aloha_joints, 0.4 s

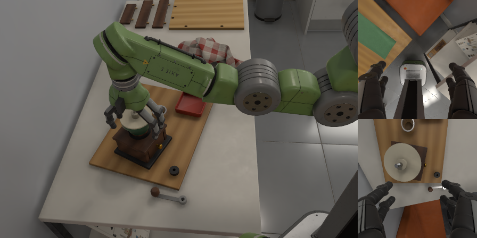R joints 42 12 75 32 110 159 -56, 451 -530 198, 1 -2 -100, -56 83 -2, 102, tips 18 -59 147, 18 59 147, -18 59 147, -18 -59 147. L joints -30 9 76 24 127 139 -113, 512 -57 146, 0 0 -100, 0 -100 0, 126, tips 18 74 147, 18 -74 147, -18 -74 147, -18 74 147. Torso joints 754. Base. Camera 644 -6 832, -35 -56 -76, -80 59 -7
[-0.531, 0.163, 1.322, 0.413, 2.210, 2.432, -1.970, 1.00, 0.018, 0.074, 0.147, 0.018, -0.074, 0.147, -0.018, -0.074, 0.147, -0.018, 0.074, 0.147, 0.728, 0.201, 1.306, 0.552, 1.913, 2.780, -0.975, 0.81, 0.018, -0.059, 0.147, 0.018, 0.059, 0.147, -0.018, 0.059, 0.147, -0.018, -0.059, 0.147, 0.754, 0.000, 0.000, 0.000]

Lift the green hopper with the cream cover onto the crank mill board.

[-0.530, 0.162, 1.323, 0.413, 2.210, 2.432, -1.972, 1.00, 0.018, 0.074, 0.147, 0.018, -0.074, 0.147, -0.018, -0.074, 0.147, -0.018, 0.074, 0.147, 0.841, 0.369, 1.262, 0.415, 1.921, 2.776, -1.065, 0.82, 0.018, -0.060, 0.147, 0.018, 0.060, 0.147, -0.018, 0.059, 0.147, -0.018, -0.060, 0.147, 0.754, 0.000, 0.000, 0.000]
